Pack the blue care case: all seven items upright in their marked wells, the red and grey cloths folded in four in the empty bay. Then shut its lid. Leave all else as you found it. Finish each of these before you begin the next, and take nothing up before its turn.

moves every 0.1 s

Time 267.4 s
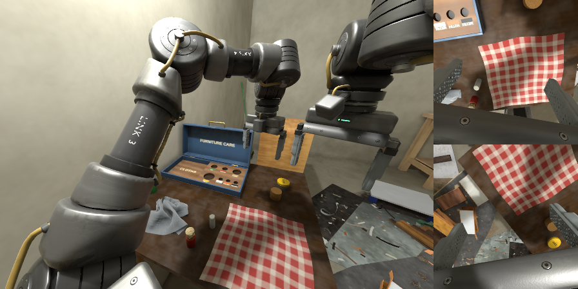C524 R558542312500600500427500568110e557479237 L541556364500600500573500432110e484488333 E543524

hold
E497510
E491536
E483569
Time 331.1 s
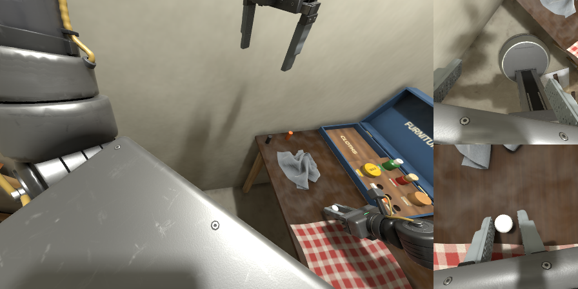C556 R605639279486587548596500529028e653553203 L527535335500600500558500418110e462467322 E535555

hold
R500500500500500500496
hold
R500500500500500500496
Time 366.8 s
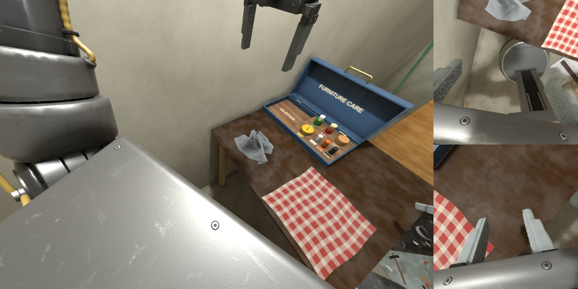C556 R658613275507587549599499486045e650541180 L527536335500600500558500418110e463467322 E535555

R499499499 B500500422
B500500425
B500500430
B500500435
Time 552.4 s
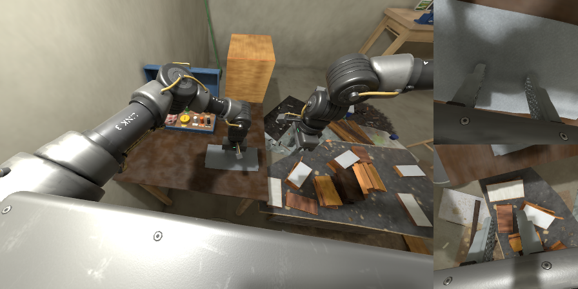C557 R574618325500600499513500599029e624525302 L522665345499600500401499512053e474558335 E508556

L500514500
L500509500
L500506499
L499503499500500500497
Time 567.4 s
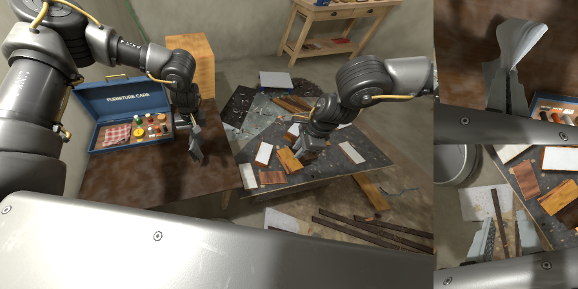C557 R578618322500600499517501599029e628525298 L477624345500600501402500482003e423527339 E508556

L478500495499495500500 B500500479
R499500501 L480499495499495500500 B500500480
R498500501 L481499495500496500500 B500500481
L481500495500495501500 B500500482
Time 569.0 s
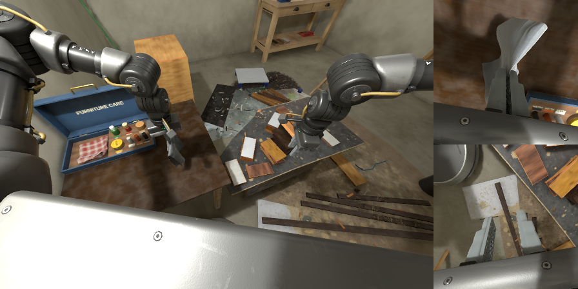C557 R574618324501600499514500599029e624525302 L454624339499600500407500464003e400528333 E508556

R497499502 L496500498500499500500
hold
hold
L501499500
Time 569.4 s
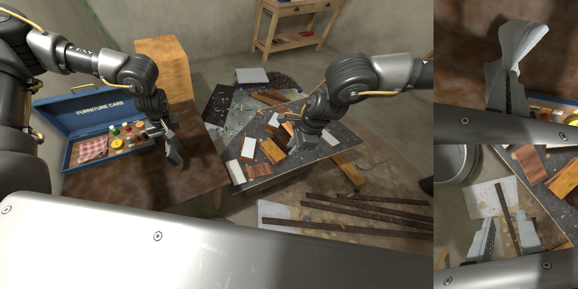C557 R573617325501600499514501599029e624525302 L453624339500600500407500463003e399528332 E508556

hold
hold
hold
hold
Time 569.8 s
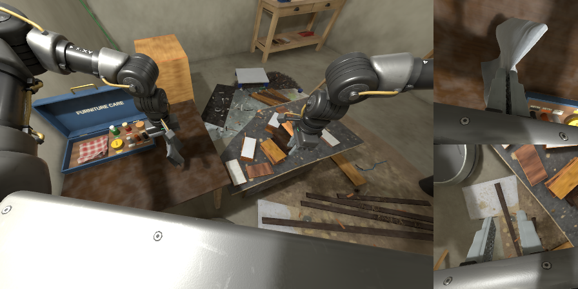C557 R573617325501600499514500599029e624525302 L453624339499600500407500463003e399528332 E508556

E514497
E541493
E575487
E601483
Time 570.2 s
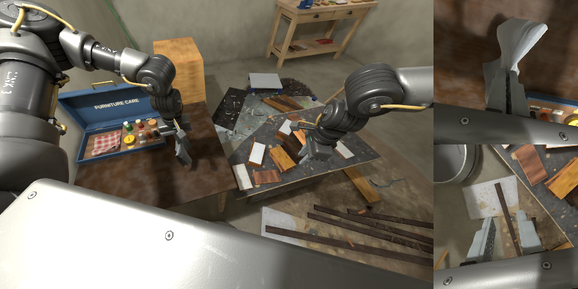C555 R586618314501600499528500596029e632525284 L469624344500600500403500476003e414529345 E516555

E610482
E599484
E570488
hold
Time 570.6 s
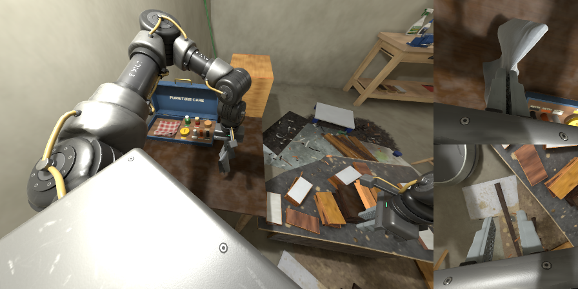C551 R611619270500600499565500576029e641527224 L518626347500600500402500519003e469530370 E541551

hold
hold
hold
hold
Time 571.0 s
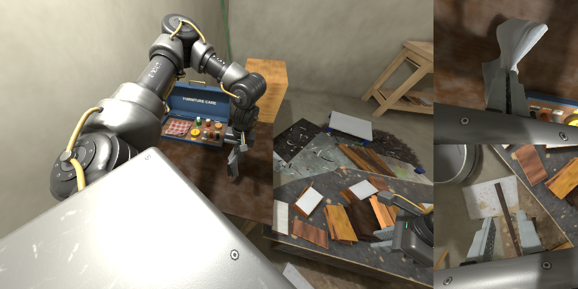C551 R613619264500600499569500572029e641527216 L524626346500600500403500524003e477530372 E544550

hold
hold
hold
hold
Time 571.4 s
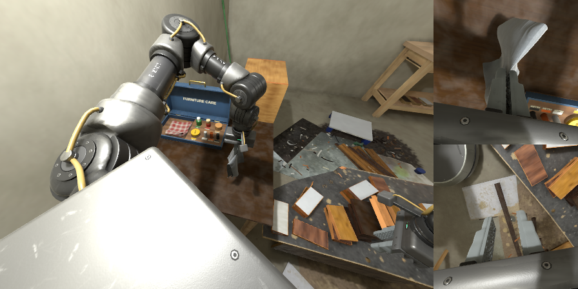C551 R613619264500600499569500572029e641527216 L524626346500600500403500524003e477530372 E544550

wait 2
L496500502
L492500505
L484499509500500501500
L477499513
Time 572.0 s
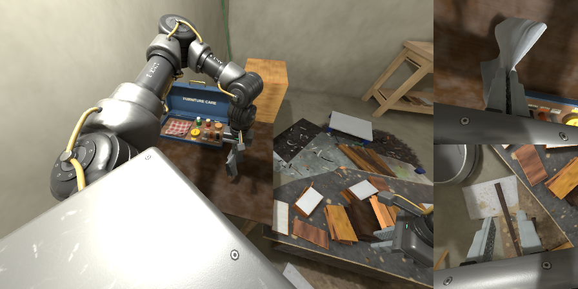C551 R613619264500600499569501572029e641527216 L522626347500600500403499524003e473530373 E544550

L468499518501500502500
L461499523501500502500
L458499525501500503500
L457499525e455501499
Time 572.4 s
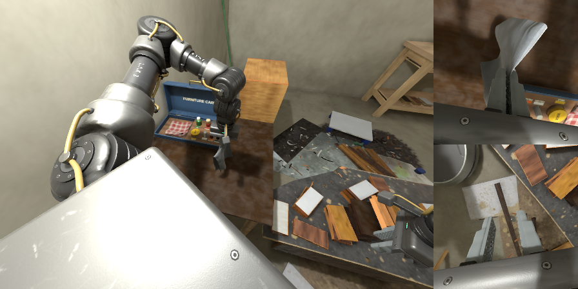C551 R613619264500600499569501572029e641527216 L507625356497600501403496524003e458531374 E544550

L458499524500500503500e458499497
L458499525501500503500
L458499525501500503500
L458499525501500503500
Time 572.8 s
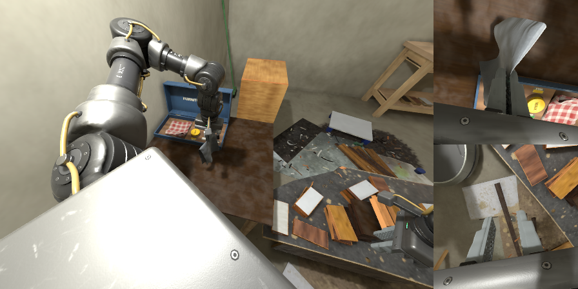C551 R613619264500600499569501572029e641527216 L490625365493600502403493524003e440532372 E544550

L457499525
L458499525501500503500
L458499524501500503500
L458498525501500503500
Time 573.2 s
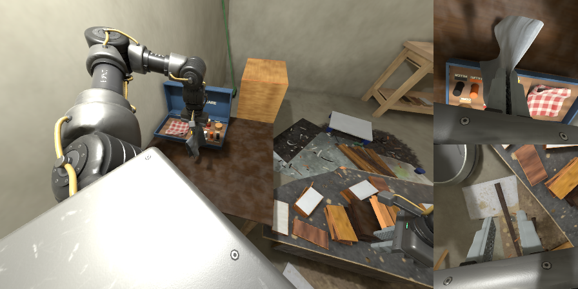C551 R613619264500600499569500572029e641527216 L474625375490599503404490524003e425536368 E544550

L458499526501500503500e470507488
L460499527501500503500e476503489
L462500530501500504500e484499492
L464500532502500505500e492497495
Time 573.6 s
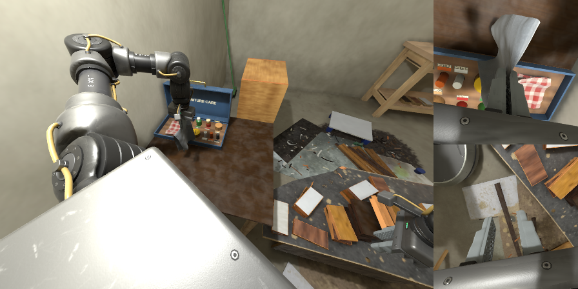C551 R613619264500600499569500572029e641527216 L458625386486599503404486524003e415538364 E544550

L466501536502500507500e499496499
L468501538502500507500e504499502
L469501539502500508500e508498504
L469501539503500508500e511496505
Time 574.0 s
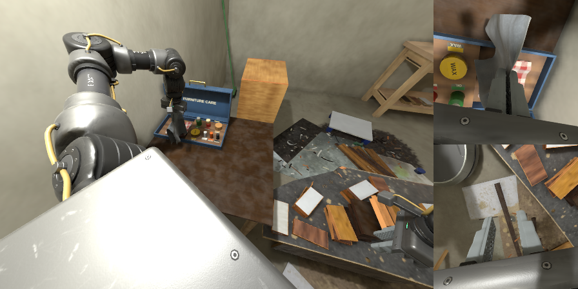C551 R613619264500600499569500572029e641527216 L445625400478597505406477524003e415537364 E544550

L469501540503500507500
L470501539503500507500
L470501539503501507500
L470501540503501508500e521505510
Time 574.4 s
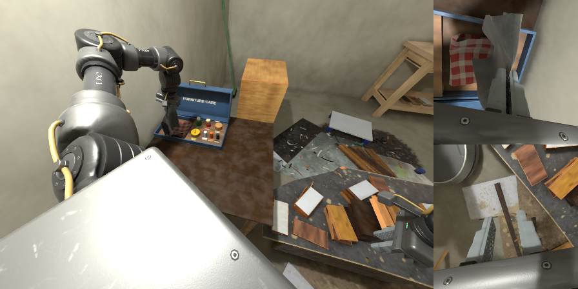C551 R613619264500600499569500572029e641527216 L432626416469595508408468523003e421536367 E544550

L470501540503500508500e523510511
L471503539502500508500e526515511
L475506531502500507500e522517509
L480510522502501505500e516518507
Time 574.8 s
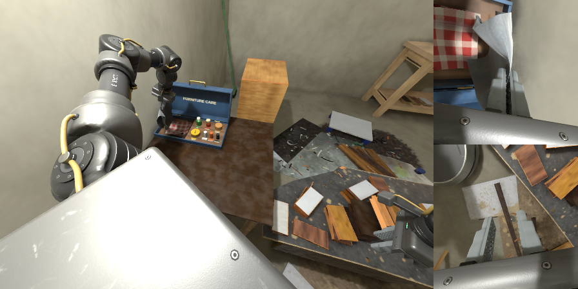C551 R613619264500600499569500572029e641527216 L420627430460591509412458522003e430541371 E544550

L487510512502501504500e509513504
L492509505e504510502
Le501506501
L500502501501500501500
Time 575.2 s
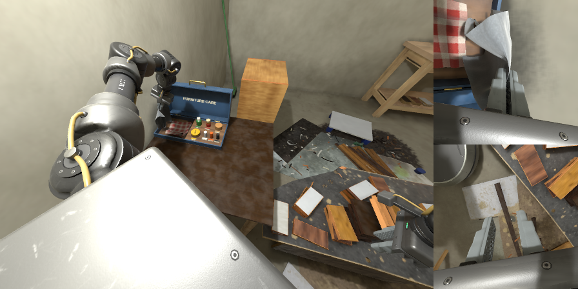C551 R613619264500600499569500572029e641527216 L416630433456589511414455523003e432546372 E544550

hold
hold
hold
hold
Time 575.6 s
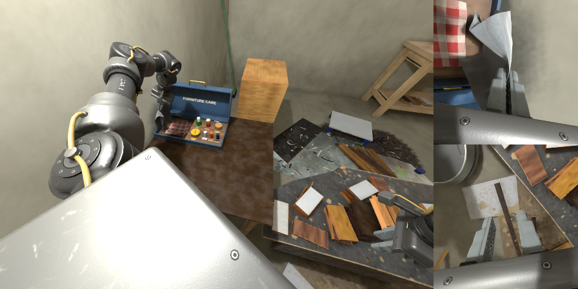C551 R613619264500600499569500572029e641527216 L416630433456589511414454522003e432546372 E544550

hold
hold
hold
hold
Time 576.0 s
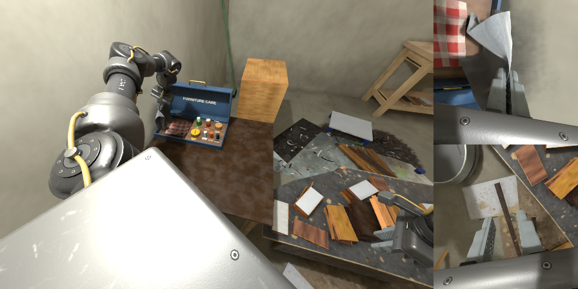C551 R613619264500600499569500572029e641527216 L416630433456589511414454522003e432546372 E544550

hold
hold
hold
L499501500
L498503501500500501500
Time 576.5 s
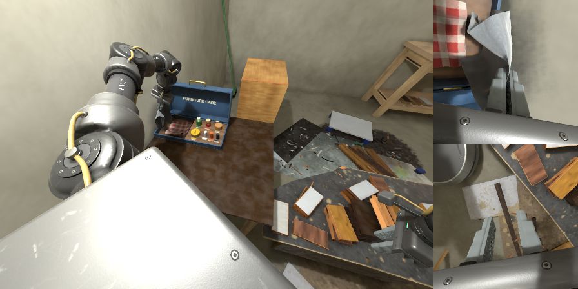C551 R613619264500600499569500572029e641527216 L416631433456589511414454522003e432546372 E544550

L496506502501500502500
L497509502501500503500
L503511500e505511502
L510512498e505511502
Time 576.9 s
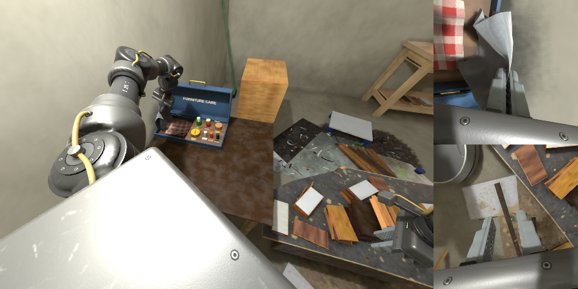C551 R613619264500600499569500572029e641527216 L416635434453587512415452522003e434549372 E544550

L516510496500500499500
L519507494
L520506494500500498500
L520507494
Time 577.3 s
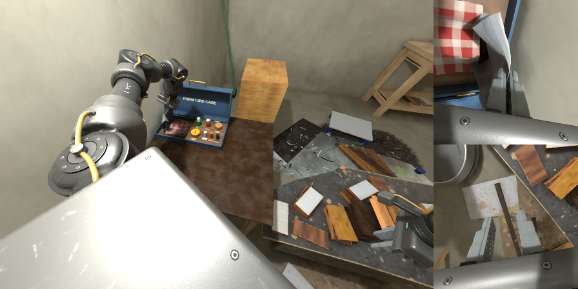C551 R613619264500600499569500572029e641527216 L423638432455588512414453522003e436550373 E544550

L520508495499500498500
L520509495
L519510495
L518511495500500499500
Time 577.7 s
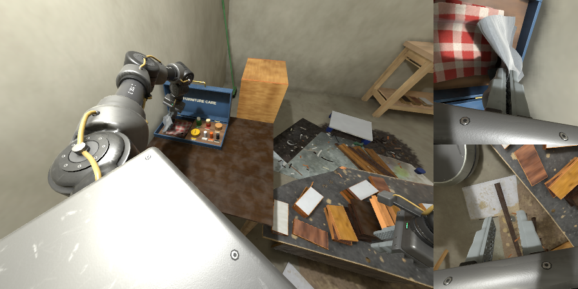C551 R613619264500600499569501572029e641527216 L431642430456589511414454522003e439552374 E544550

L517512496
L516514496500500499500
L516514496
L515515495499500499500
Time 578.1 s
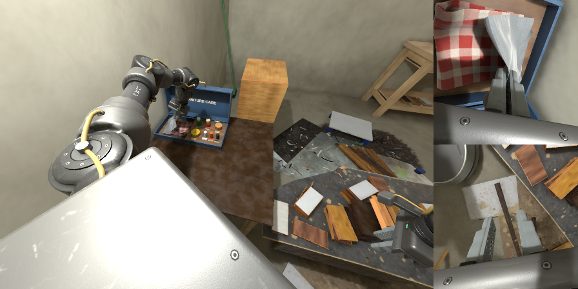C551 R613619264500600499569500572029e641527216 L438647428457589511413455522003e443555374 E544550

L515515496
L514515496500500499500
L515516496500500498500
L514516496
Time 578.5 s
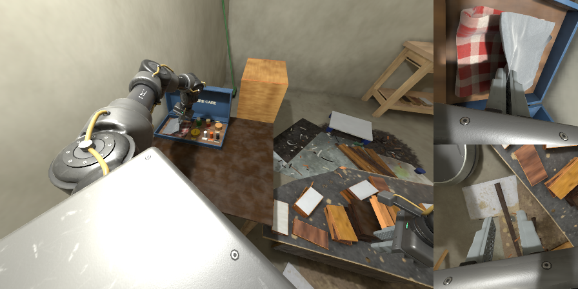C551 R613619264500600499569500572029e641527216 L443653427458590511413457522003e447558375 E544550

L513516497
L512517497500500499500
L511515497500500498500
L508512497
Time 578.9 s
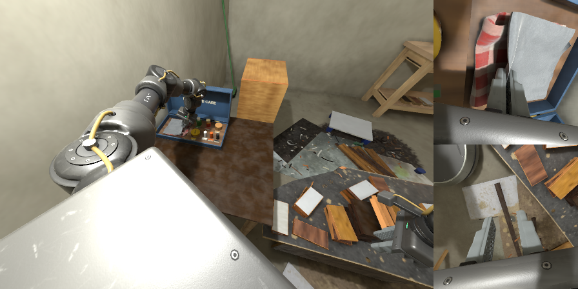C551 R613619264500600499569501572029e641527216 L448660425460591511412458522003e451563374 E544550

L506507499
L503505499500500499500
hold
hold
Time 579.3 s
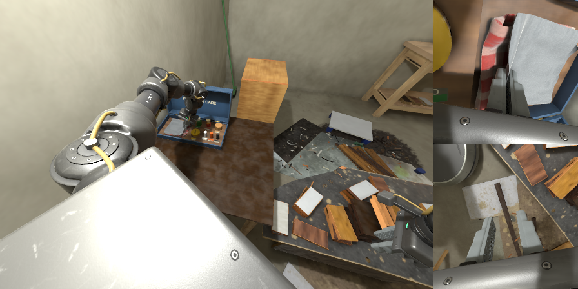C551 R613619264500600499569500572029e641527216 L449662425461591511411459522003e452564374 E544550

hold
L500499500499500499504
L501499500499500497514
L502499499498500494500
L503498499498500491509
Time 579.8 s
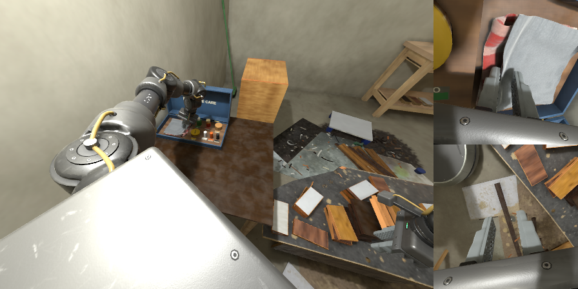C551 R613619264500600499569501572029e641527216 L449661425464593509410463523017e450563374 E544550

L505495499497500488500
L508490498496500485500
L511483496496500486500
L512476496498500489500
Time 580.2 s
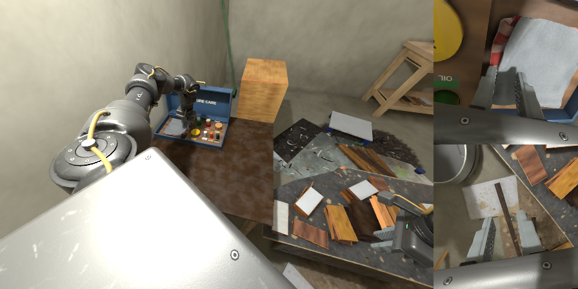C551 R613619264500600499569501572029e641527216 L452658424481598505405481524025e442560374 E544550

L510472497499500494500
L507469497499500498503
L506469498
L505469498500499500500
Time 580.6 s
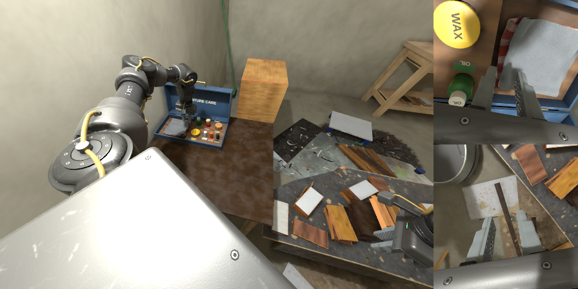C551 R613619264500600499569501572029e641527216 L456646423486599504404486525026e437553373 E544550

L506470499502496499500
Re500500500 L508470499504493498500e491480498
L509470500506489498500e491479497
L511470501507487498500e493479497
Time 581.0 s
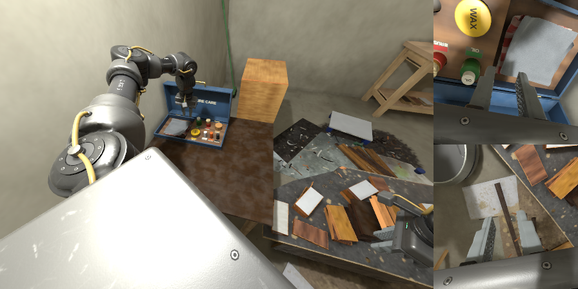C551 R613619264500600499569501572029e641527216 L459634423488599507402487516028e433546372 E544550

L512471501507486498500
L512472501507487497500
L510476501506488498500
L507480501505490498500e497490498
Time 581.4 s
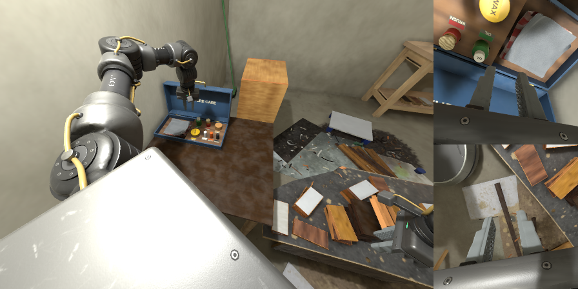C551 R613619264500600499569501572029e641527216 L463623424489598515401490496028e431541371 E544550

L505486501504494499500e500490499
L503492501502496499500e500491499
L502496500501498500500
hold
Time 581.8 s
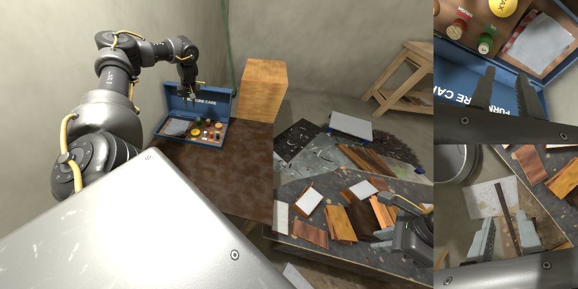C551 R613619264500600499569500572029e641527216 L465619424489598518401491489028e431538371 E544550

L500500500
hold
hold
R500498500 L500498500
R500492500e500492500 L500492500e499492500
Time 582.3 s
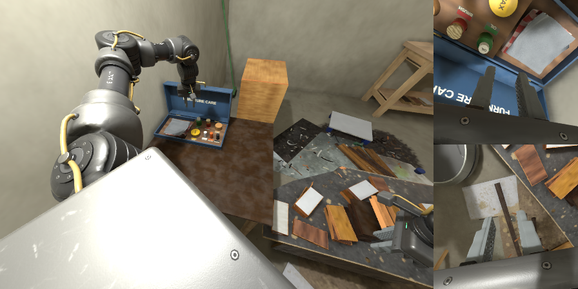C551 R613619264500600499569501572029e641527216 L465619424489598518401491489028e431538371 E544550

R500483500e500483500 L500483500e499483500
R500475500e500475500 L500475499e499476500
R500471499e500473499 L500471499e499473499
R500469499e499471499 L500469499e499472499
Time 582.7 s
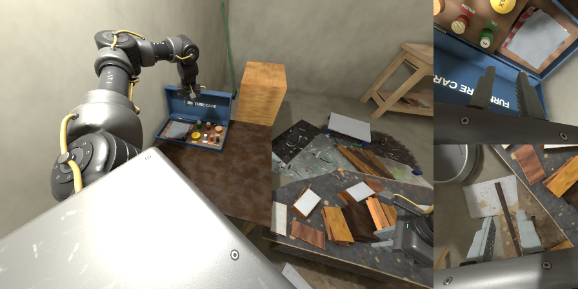C551 R613619264500600499569500572029e641527216 L465619424489598518401491489028e431537371 E544550

R500472499e499473499 L500472500e500474499
R500477500e500477500 L500477500e500478500
R500482500e501481501 L500482500e500479500
R500487501e501485502 L500487500e500483500
